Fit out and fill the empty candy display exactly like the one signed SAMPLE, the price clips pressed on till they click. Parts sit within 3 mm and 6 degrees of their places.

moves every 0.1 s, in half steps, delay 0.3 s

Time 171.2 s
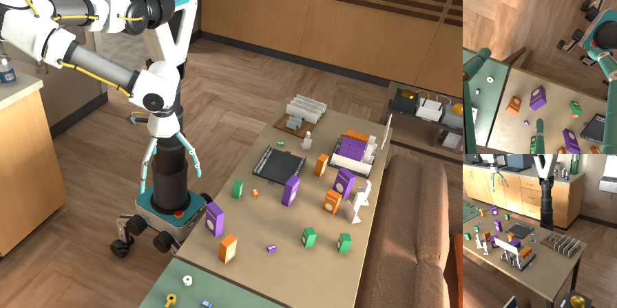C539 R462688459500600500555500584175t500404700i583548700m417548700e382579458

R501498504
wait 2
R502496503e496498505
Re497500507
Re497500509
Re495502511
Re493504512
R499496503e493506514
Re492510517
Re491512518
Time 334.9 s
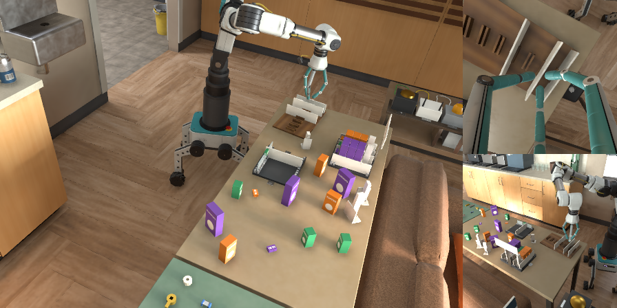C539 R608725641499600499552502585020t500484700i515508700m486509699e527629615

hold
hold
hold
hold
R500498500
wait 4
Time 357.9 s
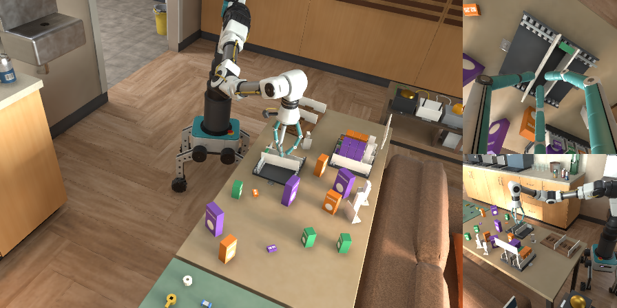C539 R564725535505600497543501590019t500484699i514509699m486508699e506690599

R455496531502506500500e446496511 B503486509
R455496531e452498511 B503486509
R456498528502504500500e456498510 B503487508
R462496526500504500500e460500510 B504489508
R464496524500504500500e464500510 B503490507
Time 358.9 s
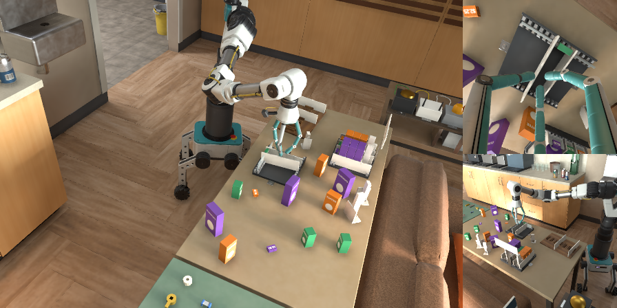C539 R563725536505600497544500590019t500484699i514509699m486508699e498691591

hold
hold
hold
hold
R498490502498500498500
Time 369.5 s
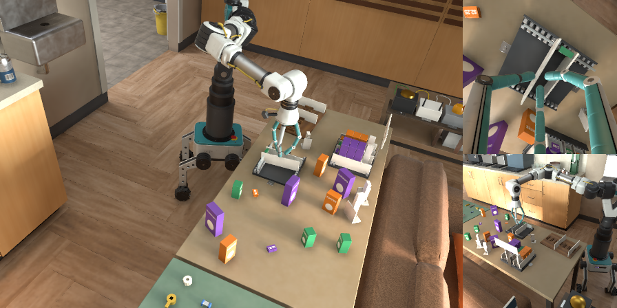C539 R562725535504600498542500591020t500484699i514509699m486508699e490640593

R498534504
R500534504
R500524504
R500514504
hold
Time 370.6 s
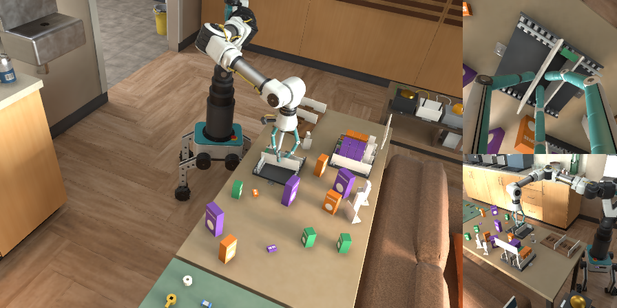C539 R562732535504600498542500591019t500484699i514508699m487508699e490642592

Rt500504500i496498500m504498500
Rt500504500i496498500m504498500
Rt500499500i496498500m504497500
Ri501500500m504497500
Ri501500500m505497500
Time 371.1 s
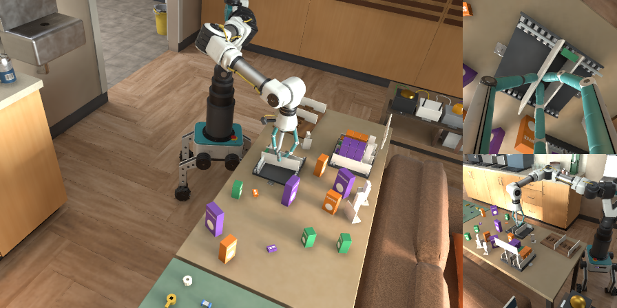C539 R562732535504600498542500591006t500490699i508505699m492505700e490642592

Rt500508498i492495497m508495496
Rt500516495i481489492m516490491
Rt500522491i474485487m523486486
Rt500519492
R498494502t500520492
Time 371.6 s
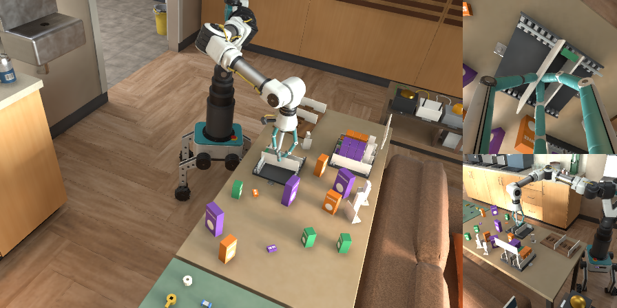C539 R562732535504600498542500591001t500491699i506503699m497503699e490642592

R498492502
R498490502
R498488504
hold
hold
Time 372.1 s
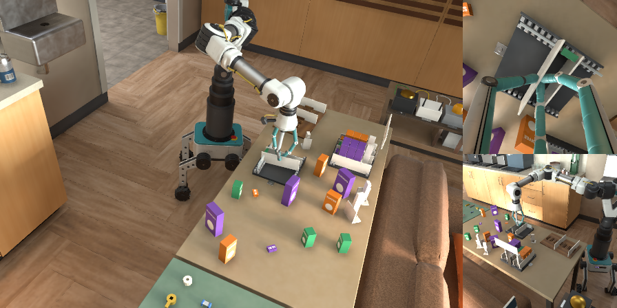C539 R562731535504600498542500591000t500492698i505503699m497503699e490642592

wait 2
R500494498500500504500
R502490496504502508500
R506488496506504512500
R508486496508504514500
R506488498508502516500m523485487
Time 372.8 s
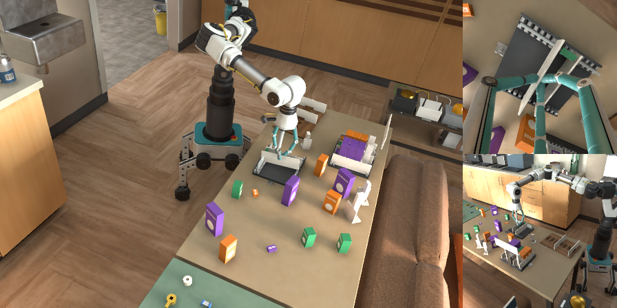C539 R562730535503600498542500591000t500492698i505503699m497503699e491641592

R504488500506500516500
hold
R498496502502500506500
hold
hold
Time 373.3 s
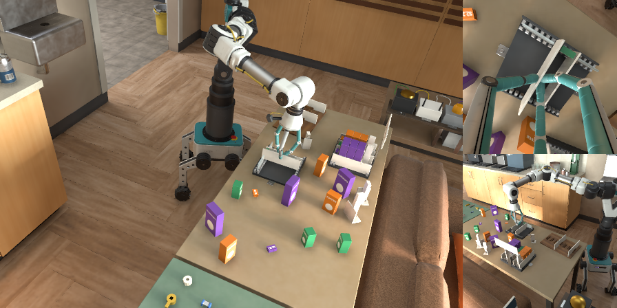C539 R563729535493600503543500590000t500492698i505503699m497503699e499642589

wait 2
R498498504
R500498504
R500502504
R500506504
R498508504
R500508502
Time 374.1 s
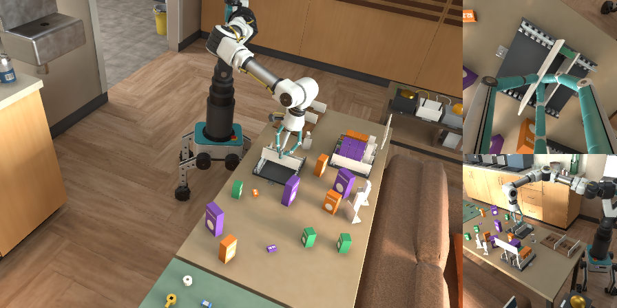C539 R563729535491600504543500590000t500492698i505503699m497503699e500642589

R502504500
R504502500
R502502500498500498500
R498504502498500494500e494514498
R494506504e490514500
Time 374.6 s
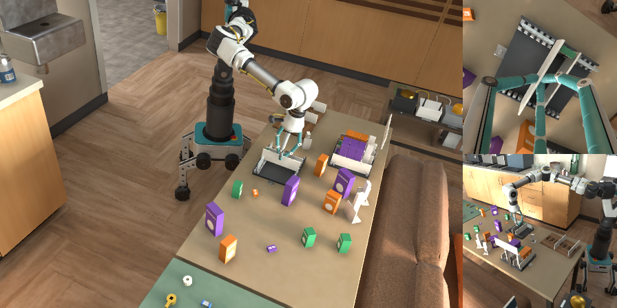C539 R563731535491600504543500590000t500492698i505503699m497503699e500642589

R494508504
R496508504
R498508504
R498504504
hold
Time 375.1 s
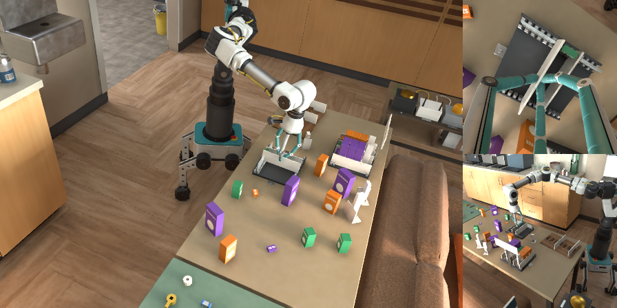C539 R563732535494600503543500590000t500492698i505503699m497503699e498643589

hold
hold
Rt500515494i482489491m517489491
Rt500505498i494496497m506496497
Rt500499500i501500500m499500500
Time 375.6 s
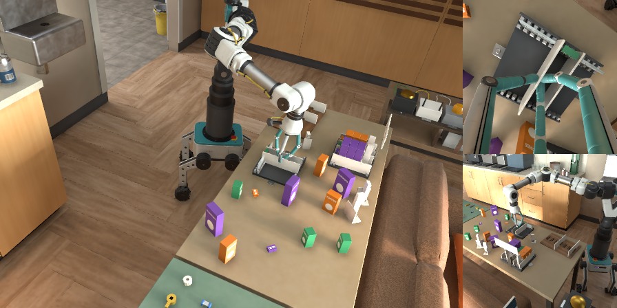C539 R563733535494600503543500590001t500491698i506504699m497504699e498643589

Rt500499500i501500500m499500500
Rt500499500i501501500m499501500
Rt500498500i502501500m498501500
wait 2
R498496502i502501500m495502500
R498488502i503501500
R498478502
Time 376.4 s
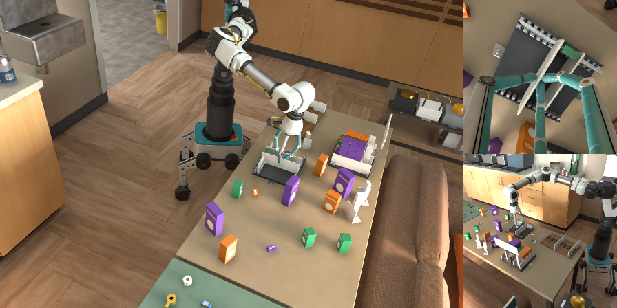C539 R563733535494600503543500590007t500488699i508505699m494505699e498643589

R498460502m498500500
R498450504
R496458504t500499500
R498472504
Rt500499501
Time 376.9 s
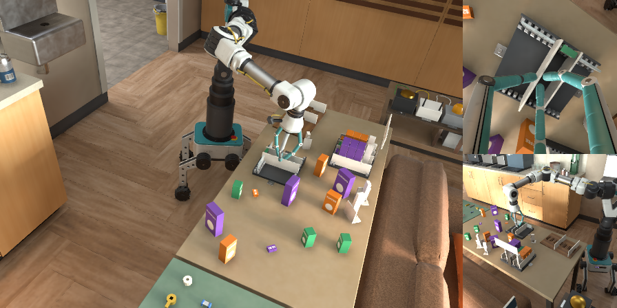C539 R563729535494600503543500590013t500488699i511506699m489507699e498642589

hold
R498496502
hold
hold
Re512492498
Re518474502
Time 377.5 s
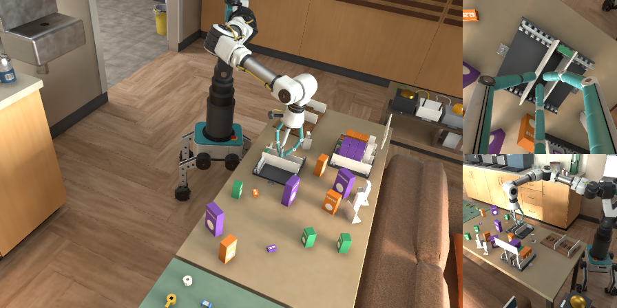C539 R563726535494600503543500590014t500486700i511506699m489507699e498641590

Re526458507
Re530450509
Re534450509
Re536450509
Re540452511
Re544454511
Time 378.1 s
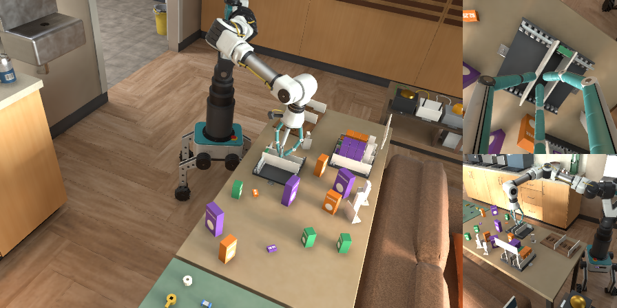C539 R563726535494600503543500590014t500486700i511506699m489507699e501633592

Re546456511
Re548458511
Re548460511
Re548466511
hold
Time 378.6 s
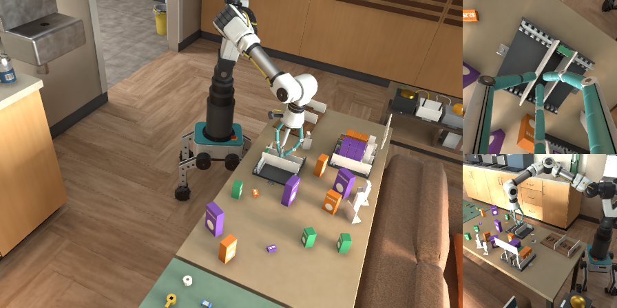C539 R563726535494600503543500590014t500486700i511506699m489507699e508622595

hold
hold
hold
hold
R500482504498502500500t500497500i503502501m497502501
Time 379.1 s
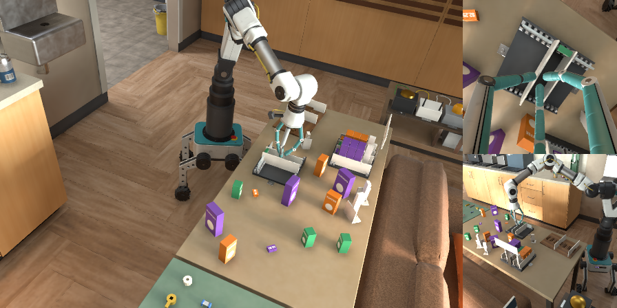C539 R563726535494600503543500590014t500486700i511506699m489507699e514616597

R502464512
R513444540498502498500m498501500
R526432575498502498500
R539444611500504498500
R549460637500504498500
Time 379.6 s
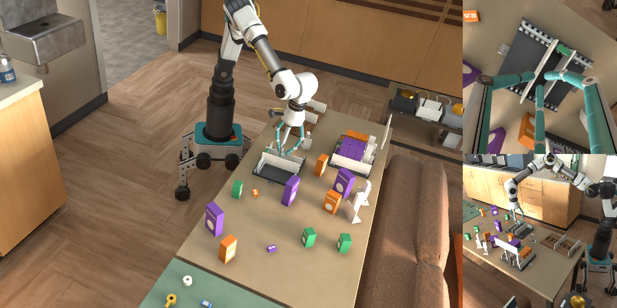C539 R563724535494600502544500590019t500484700i514508700m486508700e514615598

R554480651500504498500
R556490657500506498500e499460534
R558496659500506496500e480488513
R558498659500506496500e466516493
R558498657500506496500e465534477
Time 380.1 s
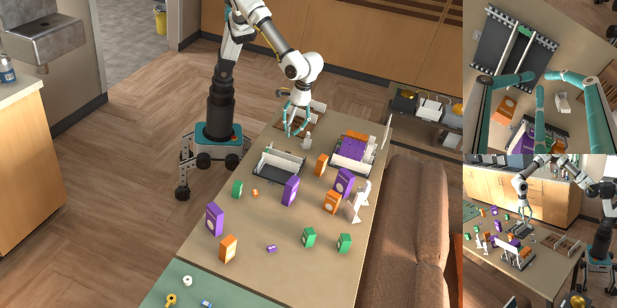C539 R573715560495600501546501589020t500483700i514508700m486508699e512600609

R558498657500506496500e483532476
R558496657498506496500e499532472
R558496657498506496500e522516481
R558498657e544504487
R556506655500506496500e557512479
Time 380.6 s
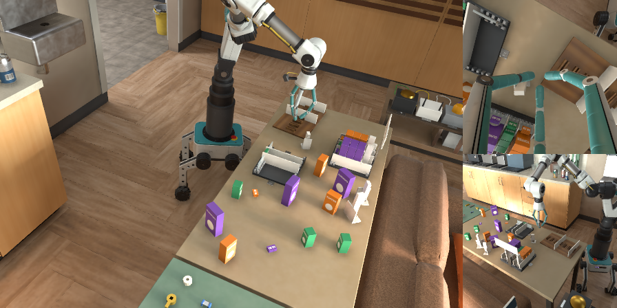C539 R585716590497600500550501587020t500483700i514508700m486508699e507603608

R552528643e571520474
R545550625e581526472
R530560587500504498500e575522476
R519556552e557522479
R507538526e532518485
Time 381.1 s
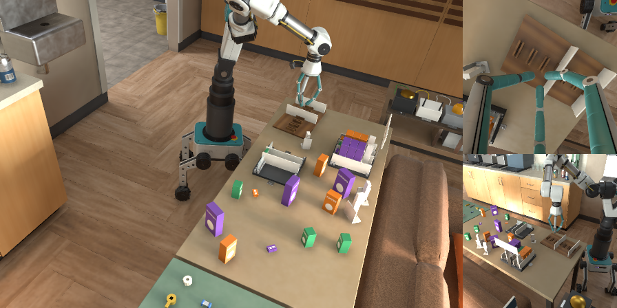C539 R596719619499600499552501585020t500483700i514508700m486508699e518604605

R500520512502500498500e514514490
hold
hold
hold
hold
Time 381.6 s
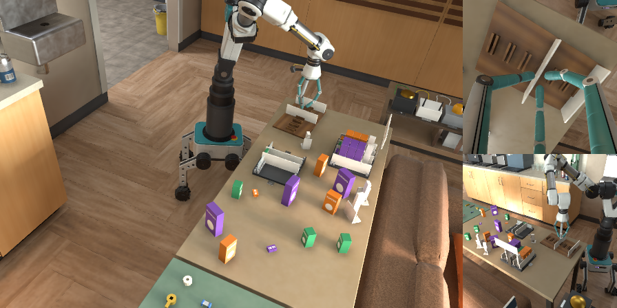C539 R599727625500600500553501585020t500483700i514508700m486508699e526606603

R498510500
R498524500
R498534500
R500532502t500503500i497498500m502499500
R500524502t500506500i495497500m504498500
Ri495497500m504498500
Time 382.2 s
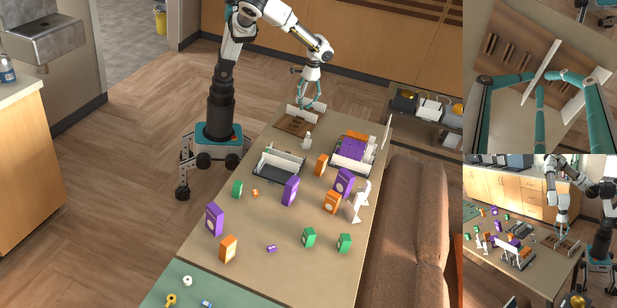C539 R599729625500600500553500585020t500483700i514508700m486508699e527607602

R498504502t500506500i495497500m504498500
Rt500506500i495497500m504498500
Rt500502499i498499499m504498500
Rt500500499m504497500
Ri500499499m505496500
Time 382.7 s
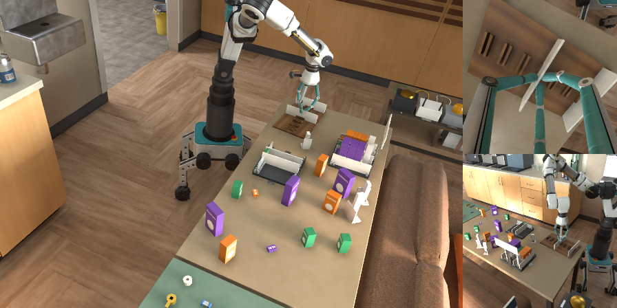C539 R599733625500600500553500585006t500491700i508505700m491506700e529608602

Rm505496500
R498496502t500508497i491494496m508494495
R498482502t500516494i482489491m517489490
R498464502t500522491i475485487m524485486
R498428498t500520492
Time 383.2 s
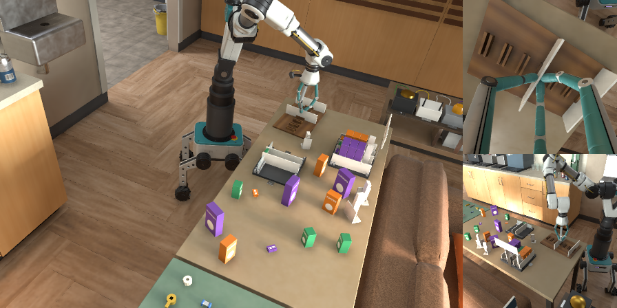C539 R599733625500600500553500585003t500490699i506504699m496503700e529608602

R494396492500498500500
R487376470
R475374441502496502500
R462396409502496502500
R453424383502494502500
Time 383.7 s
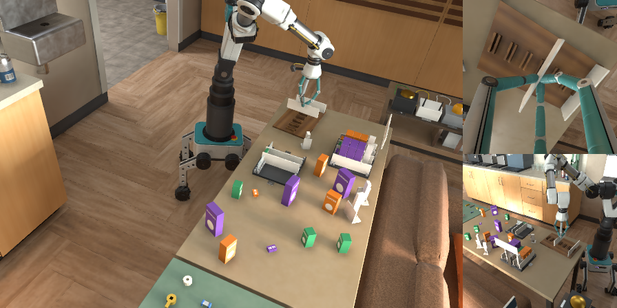C539 R598720623500600500552500585000t500492699i504503698m497503699e521604605

R447450365500494502500
R444466355500494502500
R442474353500494502500
R442478351500494502500e460534485
R442480353498494502500e470534483
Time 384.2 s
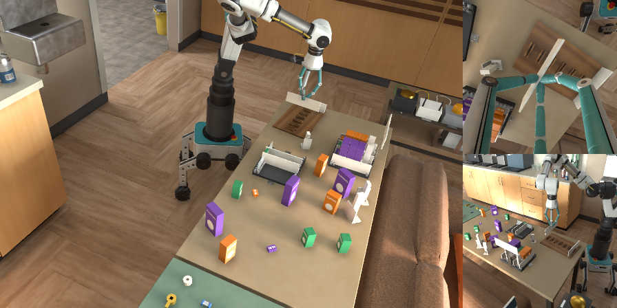C539 R590705602499600501549499587000t500492699i504503698m497503699e505606606

R442484353498494502500
R444500355498494504500
R445522363498494504500
R455558389500494502500
R468586421
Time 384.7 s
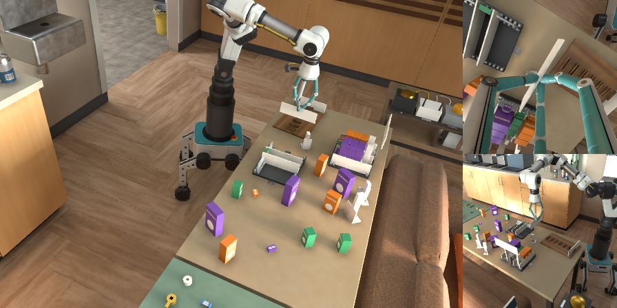C539 R581702576498600502546499589000t500492699i504503698m497503699e498610605

R479588455
R488572480498498502500
R494544494
hold
R498506502498500500500
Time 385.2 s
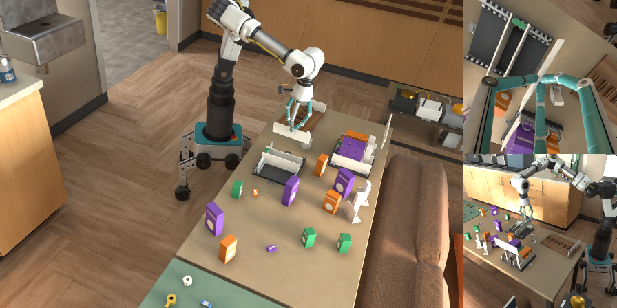C539 R573716557497600502543499590000t500492699i504503698m497503699e499619599

hold
hold
hold
hold
R500504506498500500500
R500512508496502502500
